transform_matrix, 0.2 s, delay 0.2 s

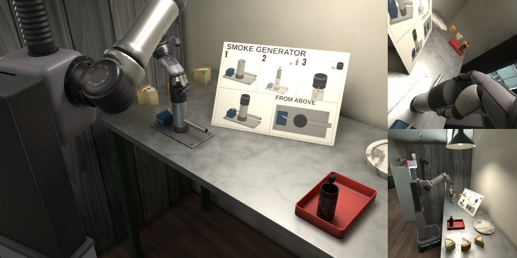R 459 -107 1014, 0 0 -100, -45 -89 0, 50, tips 10 7 104, 20 70 105, 6 70 105, -9 36 47. Base. Camera -528 -696 1563, 75 41 -52, 45 -89 -5
matrix: 0.892 -0.452 -0.001 0.459 -0.452 -0.892 0.002 -0.107 -0.001 -0.001 -1.000 1.014; gripper: 0.050; thumb: 0.010 0.007 0.104; index: 0.020 0.070 0.105; middle: 0.006 0.070 0.105; ring: -0.009 0.036 0.047
base: 0.000 0.000 0.000

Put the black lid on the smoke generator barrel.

matrix: 0.118 -0.993 0.001 0.460 -0.993 -0.118 0.000 -0.106 0.000 -0.001 -1.000 1.013; gripper: 0.036; thumb: 0.018 0.053 0.088; index: 0.017 0.044 0.100; middle: 0.005 0.046 0.098; ring: -0.009 0.036 0.046
